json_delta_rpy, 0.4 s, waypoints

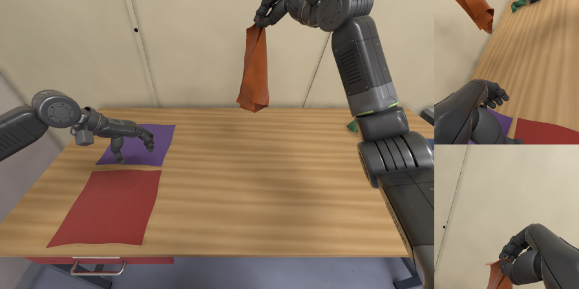R 705 -118 1292, 54 54 -64, 75 4 66, 0, tips 14 43 123, 21 55 125, 4 55 125, -13 50 122, -27 53 109. L 480 244 992, -1 0 -100, -64 76 0, 69, tips 15 -5 125, 21 -89 125, 4 -89 125, -13 -89 122, -27 -89 109. Base. Head 0 41. Camera 95 0 1397, 73 0 -69, 0 -100 0

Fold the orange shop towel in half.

{"right": {"position": {"x": -3.3, "y": 1.6, "z": -1.7}, "rotation": {"roll": -0.1, "pitch": 0.0, "yaw": 0.0}, "thumb": {"thumb_x": 1.0, "thumb_y": 3.8, "thumb_z": -1.2}, "index": {"index_x": -0.3, "index_y": -3.7, "index_z": -1.2}, "middle": {"middle_x": 0.0, "middle_y": -0.7, "middle_z": -0.9}, "ring": {"ring_x": 0.0, "ring_y": -0.1, "ring_z": 0.0}, "little": {"little_x": 0.2, "little_y": 0.8, "little_z": 0.0}}, "left": {"position": {"x": -1.1, "y": -0.4, "z": -0.6}, "rotation": {"roll": -0.1, "pitch": 0.0, "yaw": 0.0}, "grip": 0.73, "thumb": {"thumb_x": 0.0, "thumb_y": 0.1, "thumb_z": 0.0}, "index": {"index_x": 0.0, "index_y": -0.2, "index_z": 0.0}, "middle": {"middle_x": 0.0, "middle_y": -0.2, "middle_z": 0.0}, "ring": {"ring_x": 0.0, "ring_y": 0.4, "ring_z": 0.0}, "little": {"little_x": 0.0, "little_y": -2.0, "little_z": -0.6}}, "base": {"forward": 0.0, "left": 0.1, "turn_left": 0.0}}
